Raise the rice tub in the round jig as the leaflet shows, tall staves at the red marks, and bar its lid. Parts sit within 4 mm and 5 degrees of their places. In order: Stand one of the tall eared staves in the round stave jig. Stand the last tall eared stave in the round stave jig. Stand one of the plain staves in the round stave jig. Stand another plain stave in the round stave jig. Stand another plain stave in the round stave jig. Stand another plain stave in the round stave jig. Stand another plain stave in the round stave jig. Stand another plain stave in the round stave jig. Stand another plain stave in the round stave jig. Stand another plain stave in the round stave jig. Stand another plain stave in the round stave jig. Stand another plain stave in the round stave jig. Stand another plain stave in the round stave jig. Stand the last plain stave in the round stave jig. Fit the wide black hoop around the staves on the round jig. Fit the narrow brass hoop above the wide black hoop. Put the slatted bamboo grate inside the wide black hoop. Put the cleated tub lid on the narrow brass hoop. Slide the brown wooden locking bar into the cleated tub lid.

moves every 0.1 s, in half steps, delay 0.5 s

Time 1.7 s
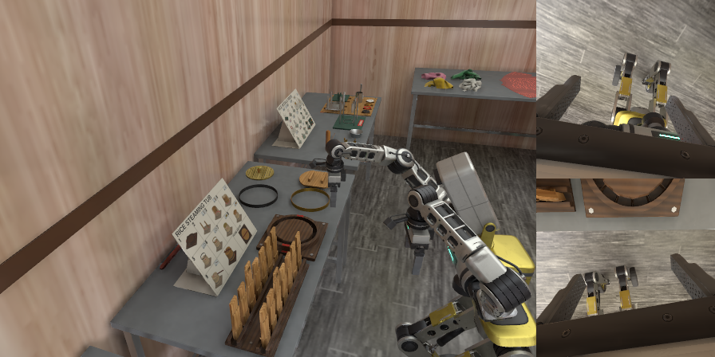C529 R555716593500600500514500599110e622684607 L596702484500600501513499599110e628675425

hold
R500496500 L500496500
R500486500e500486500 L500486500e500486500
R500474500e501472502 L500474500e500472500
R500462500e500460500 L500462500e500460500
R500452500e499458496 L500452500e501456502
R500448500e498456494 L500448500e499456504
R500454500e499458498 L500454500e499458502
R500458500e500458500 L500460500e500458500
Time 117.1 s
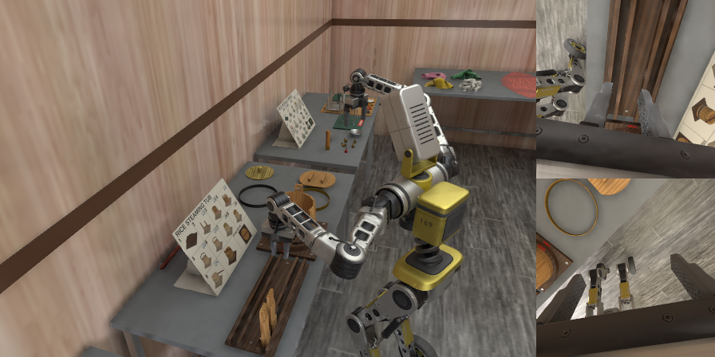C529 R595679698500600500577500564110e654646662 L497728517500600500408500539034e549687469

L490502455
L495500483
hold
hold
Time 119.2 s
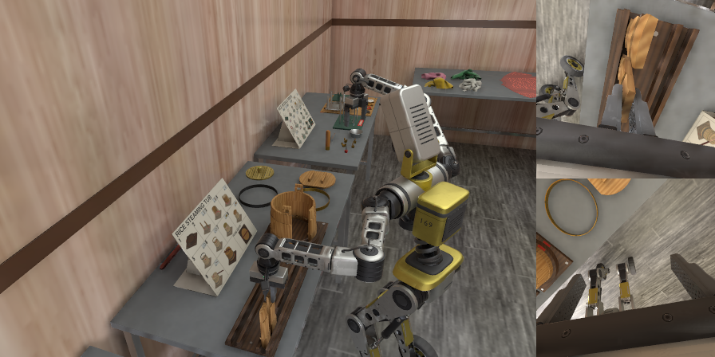C529 R595679698500600500577500564110e654647662 L489742486499600500406500534010e558687465

L528486584500516500500
L535496609500522500500e481508505
L540500620499524498500
L540500622501524498500
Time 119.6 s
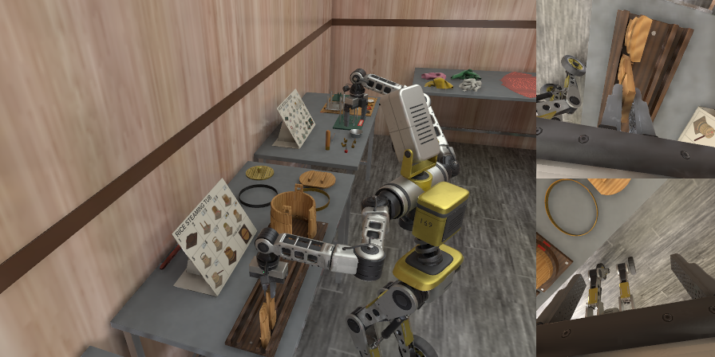C529 R595679698500600500577500564110e654647662 L490733487499600500406499534010e558685465

L541502624502524499500
L541500624502526499500
L541500624500526500500
L541502624500526500500
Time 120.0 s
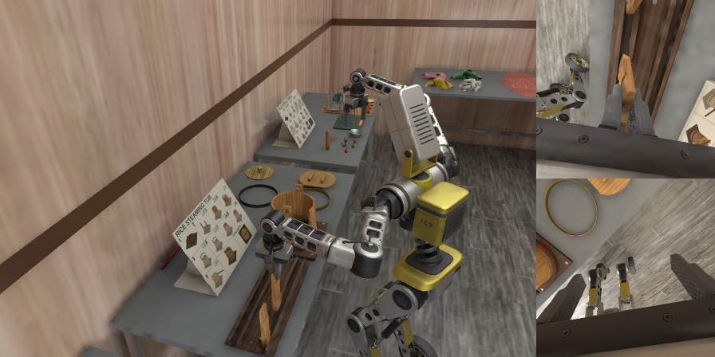C529 R595679698500600500577500564110e654646662 L496730506499600499411499546010e554685467

L541502624502524499500
L539500624501524498500
L539500624501526498500
L540500622502524499500
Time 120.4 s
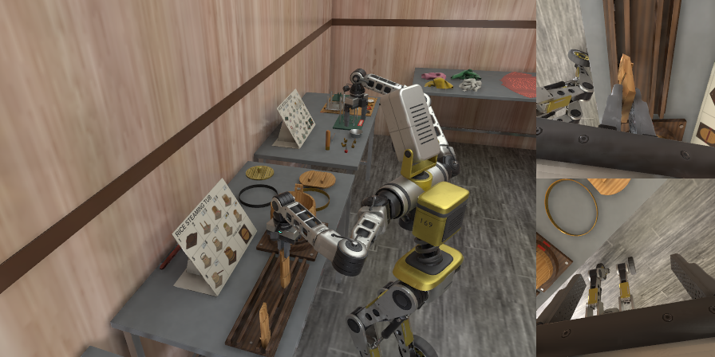C529 R595679698500600500577500564110e654646662 L505730533499600499421500561010e540686474

L538500614500522500500e434526620
L535500604500522500500
L532502584
L530506564502506499500
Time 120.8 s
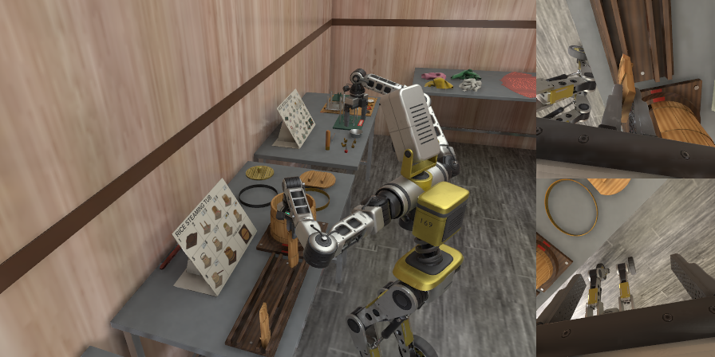C529 R595679698500600500577500564110e654646662 L514730559500600499434500575010e520693493

L528508548e489496551
L525508539e493492541
L515504523e497494526
Le499494504
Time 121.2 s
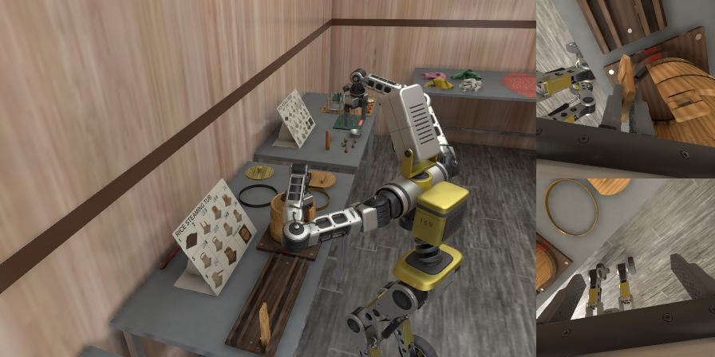C529 R595679698500600500577500564110e654646662 L522730583500600499447501585010e509698518

L500500500
hold
hold
hold
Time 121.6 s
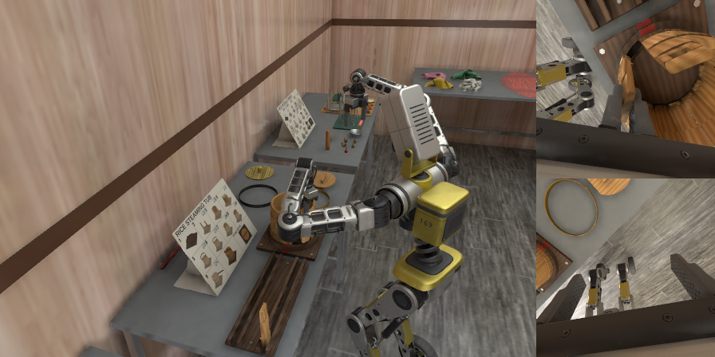C529 R595679698500600500577500564110e654647662 L527732592500600500448500585010e508697527

L500502500
L499506504
L500510506501502502500
L499510504
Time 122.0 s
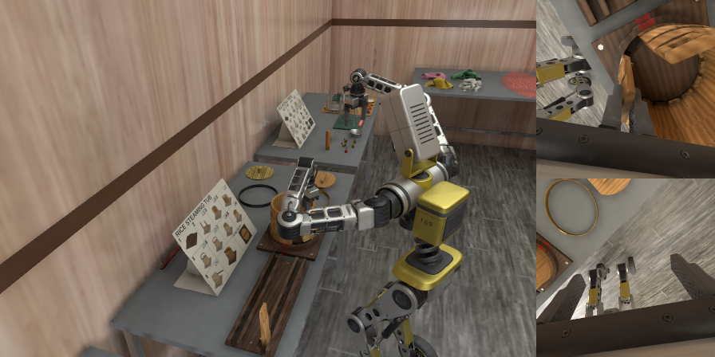C529 R595679698500600500577500564110e654646662 L528732593500600500448500585010e508697527

L499510502
L500512500
L500512500
L500512500
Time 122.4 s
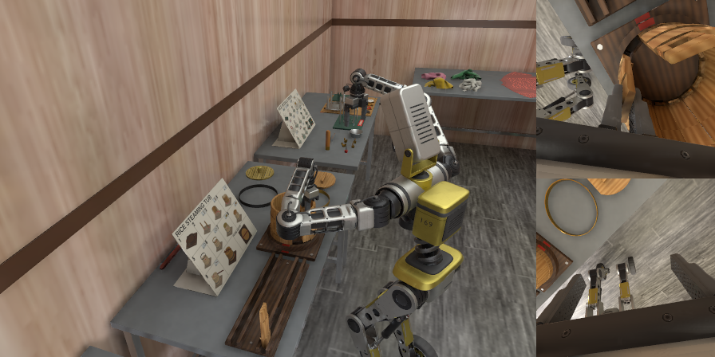C529 R595679698500600500577500564110e654646662 L527733594500600500448500586010e508697527

L500512500
L500512500
L500510500
L500510500
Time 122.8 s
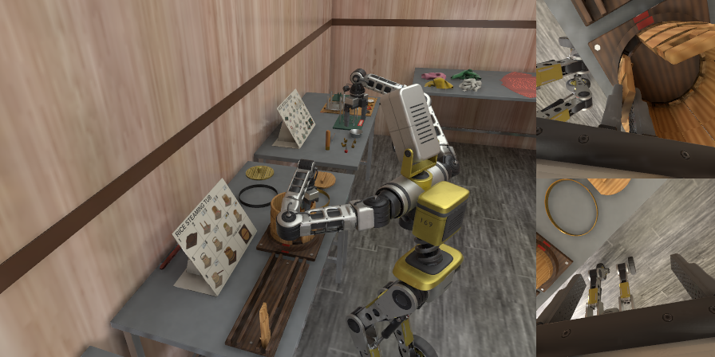C529 R595679698500600500577500564110e654646662 L527736594499600500449500586010e508698527

L500512500
L500512500
L500510500
L500504500
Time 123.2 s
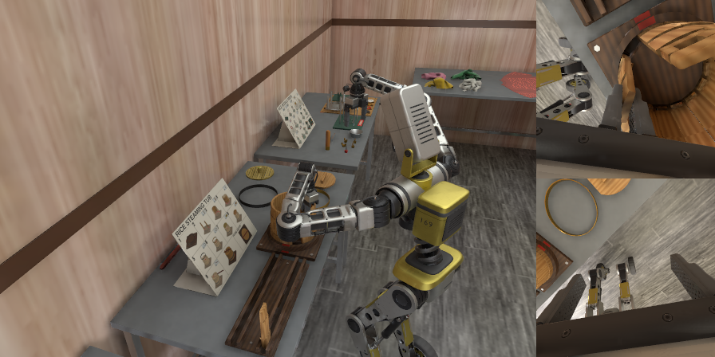C529 R595679698500600500577500564110e654646662 L527738594499600500448500586010e508699526

hold
hold
L500500500
hold
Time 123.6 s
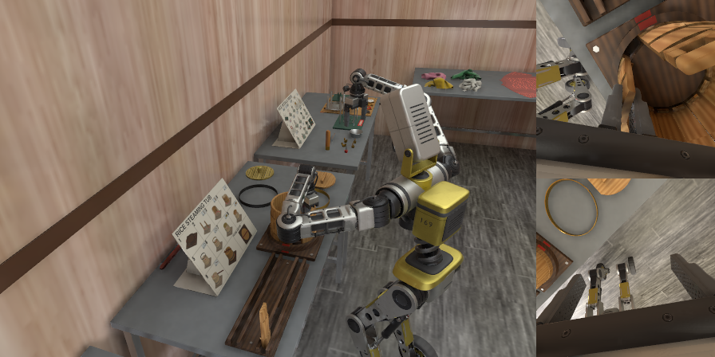C529 R595679698500600500577500564110e654646662 L527740594499600500448500586010e508699526

hold
hold
L500500500500500500524
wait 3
L500490500
L500466500
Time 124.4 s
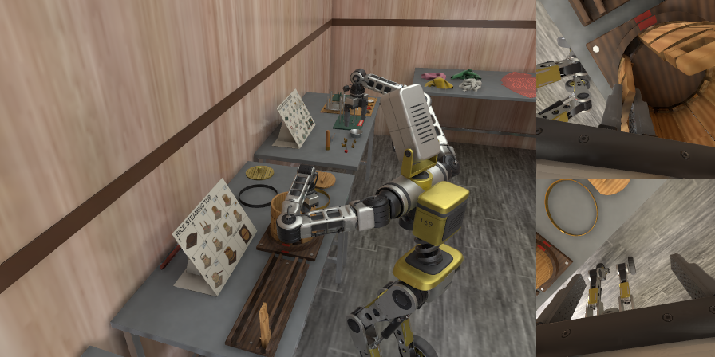C529 R595679698500600500577500564110e654646662 L527740594499600500448500586027e508700526

L500446500
L502440499500498500500e497470511
L497448490498496501500e499466496
L488466466498494501500e505476467
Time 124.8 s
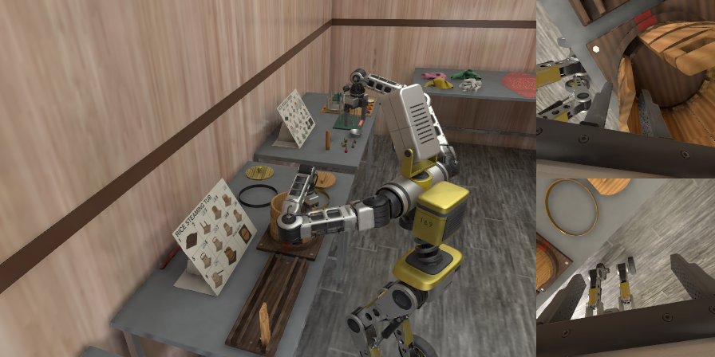C529 R595679698500600500577500564110e654646662 L527739593499600500448500586034e508699526

L478484438500490500500
L469496411500486500500
L462498394499484498500
L460500387499482498500
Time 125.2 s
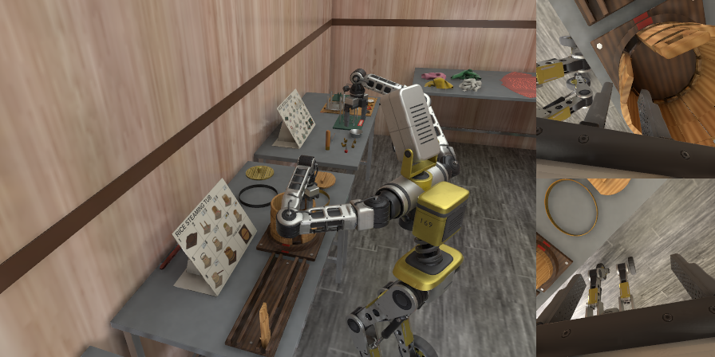C529 R595679698500600500577500564110e654646662 L527728593499600500447500585034e507694527

L459498385500482500500
L459500385500482500500
L459500385498482501500
L459500385498482501500
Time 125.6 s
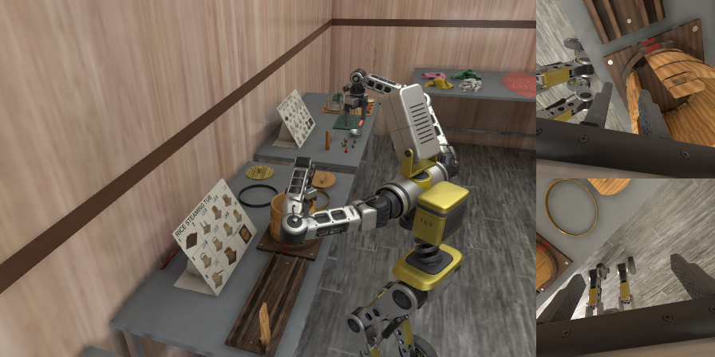C529 R595679698500600500577500564110e654646662 L521726575499600500440500580034e512692507

L459500385498482501500
L459500385499482498500e583480441
L459500385499482498500e579466455
L457498385498482501500e573460465
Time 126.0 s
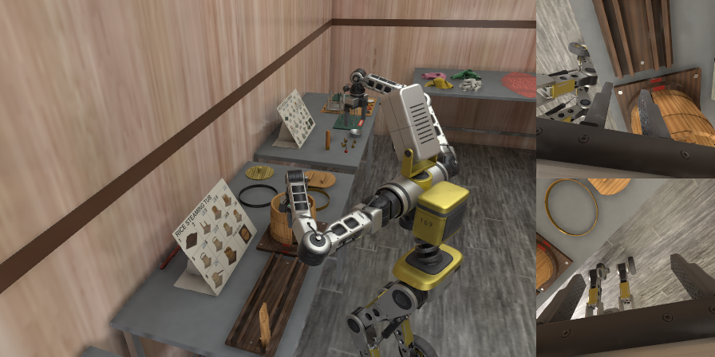C529 R595679698500600500577500564110e654646662 L512726551500600500429500571034e528691483

L457498385499482502500
L457498385499482502500
L459500385500482500500
L459502385500482500500
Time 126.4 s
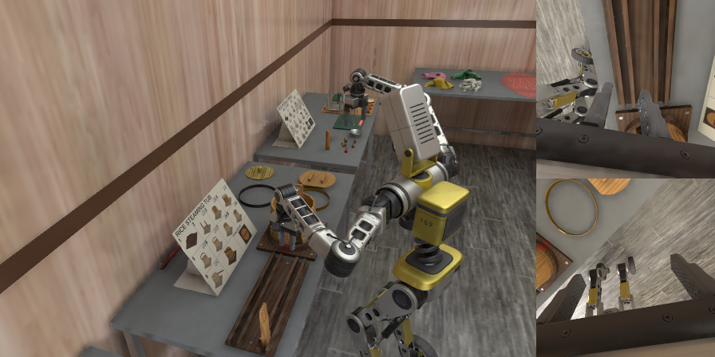C529 R595679698500600500577500564110e654646662 L503726526501600500421500561034e546686470

L459502385498482501500e506500498
L459504389498482501500e496502501
L464510402498484501500e490502503
L474520428498488501500e490504503
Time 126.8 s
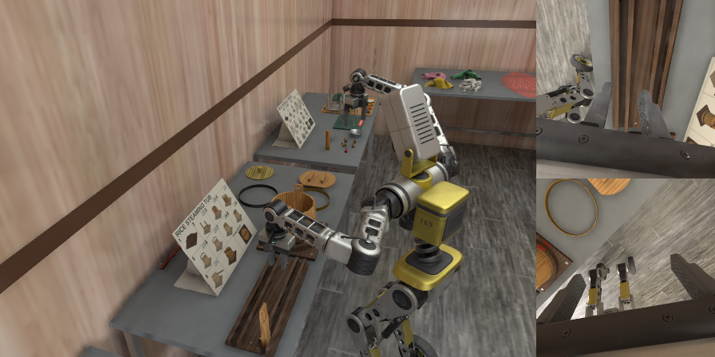C529 R595679698500600500577500564110e654646662 L494725501500600500413500550034e556682466

L483522455498492501500e492506502
L491514482500496500500e496506501
hold
L499500502
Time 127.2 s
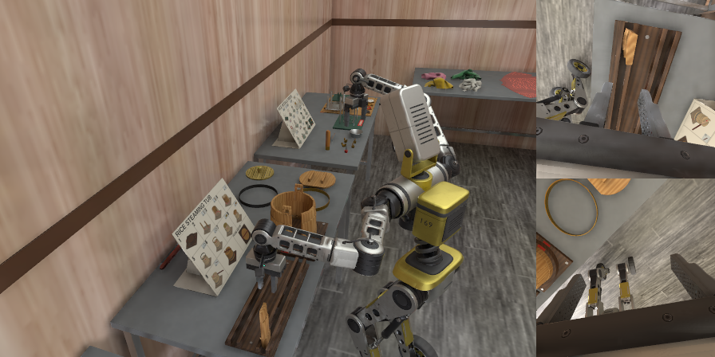C529 R595678698500600500577500564110e654646662 L486726477500600500407500538034e557682466

hold
L498508501
L500530500500498500500
L502548499
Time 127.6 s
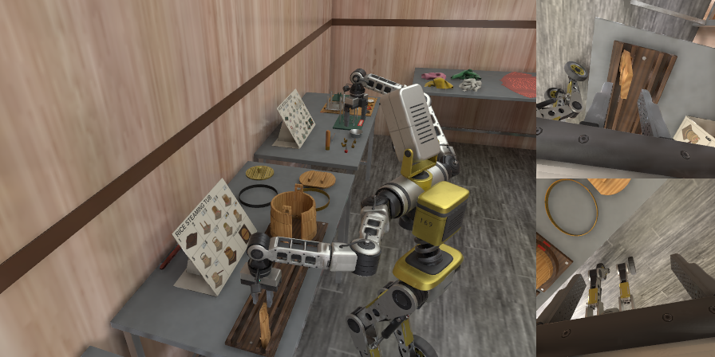C529 R595679698500600500577500564110e654646662 L484729471500600500406500534034e555683466

L502554499
L500546500
L500528500
L500512500498500501466
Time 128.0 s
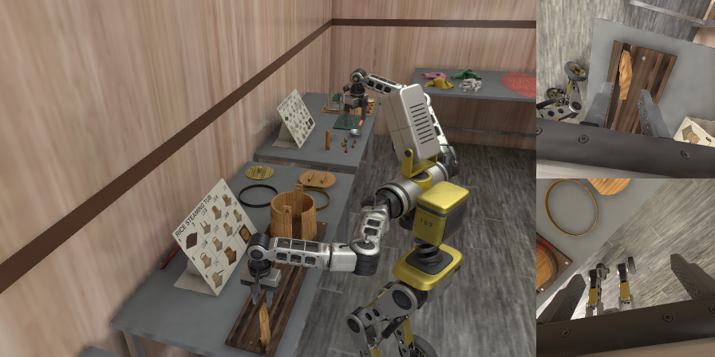C529 R595679698500600500577500564110e654646662 L484732472500600500406500534034e555683466

hold
hold
hold
hold
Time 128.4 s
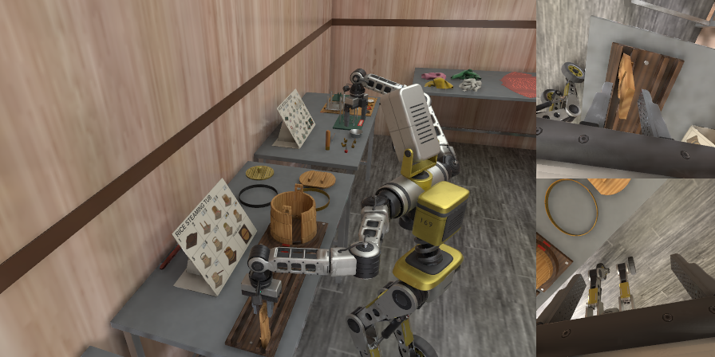C529 R595679698500600500577500564110e654646662 L484741471500600500406500534034e556685466

hold
L500486500
L500456500e498498501
L503436510500502500500
L509448533500506500500
L519472559500514500500
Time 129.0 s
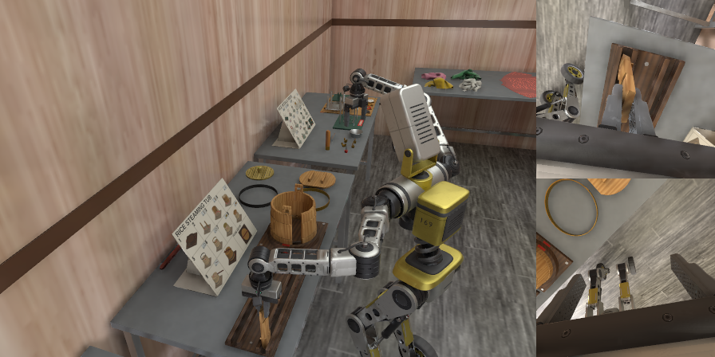C529 R595679698500600500577500564110e654646662 L484742471500600499406500534010e556685466

L529490589502526499500
L535498611502534499500
L538500620500536500500e492506502
L538500622500538500500e481510505
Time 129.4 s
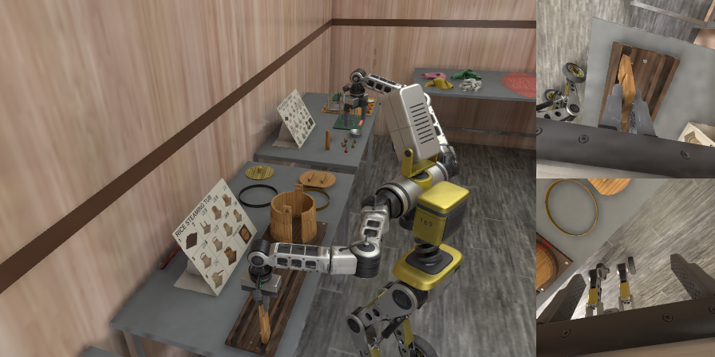C529 R595679698500600500577500564110e654646662 L484732473500600499406500535010e556683466

L538500622502538499500e468510511
L537500625501538498500e455508517
L537502625501538498500e442510524
L538502622502538499500
